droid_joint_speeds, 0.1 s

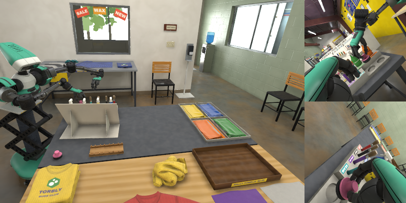R joints 95 23 -78 105 45 -82 47, 552 39 125, 21 -16 -97, 87 49 11, 21, tips 15 30 124, 23 65 125, 6 66 125, -10 43 56, -22 42 51. L joints 119 55 -122 57 -5 87 82, 564 301 159, 1 -50 -86, -4 86 -50, 36, tips 14 -22 124, 23 -72 125, 7 -73 125, -10 -40 67, -21 -39 60. Torso joints 185. Base. Camera 1382 -1326 806, -12 90 -41, 99 14 4

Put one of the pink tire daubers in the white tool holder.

[-0.08, 0.03, -0.03, -0.08, -0.02, 0.15, -0.13, 0.94, 0.000, 0.000, 0.000, 0.000, 0.000, 0.000, 0.000, 0.000, 0.000, 0.000, 0.000, 0.000, 0.000, 0.000, 0.000, 0.00, 0.00, 0.00, 0.01, 0.00, 0.00, 0.00, 0.63, 0.000, 0.000, 0.000, 0.000, 0.000, 0.000, 0.000, 0.000, 0.000, 0.000, 0.000, 0.000, 0.000, 0.000, 0.000, 0.000, 0.000, 0.000, 0.00]
